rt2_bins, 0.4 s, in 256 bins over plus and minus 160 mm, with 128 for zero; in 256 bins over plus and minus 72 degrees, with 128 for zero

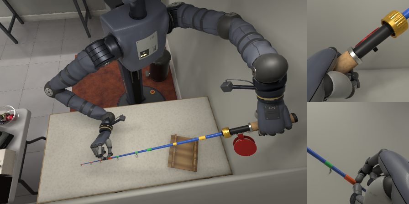R 427 -459 227, 91 -30 -30, 7 -58 81, 0, tips 17 37 107, 19 52 108, 6 45 63, -10 43 56, -22 42 51. L 713 27 515, 22 39 -89, -78 62 8, 0, tips 14 -61 112, 21 -41 67, 4 -39 66, -11 -35 63, -20 -30 57. Base. Camera 627 -361 1032, -35 28 -90, 60 80 2

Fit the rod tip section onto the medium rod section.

0 124 121 123 128 128 128 255 128 128 128 128 128 128 128 128 128 128 128 128 128 128 128 128 128 128 128 128 128 255 128 128 128 128 128 128 128 128 128 128 128 128 128 128 128 128 128 128
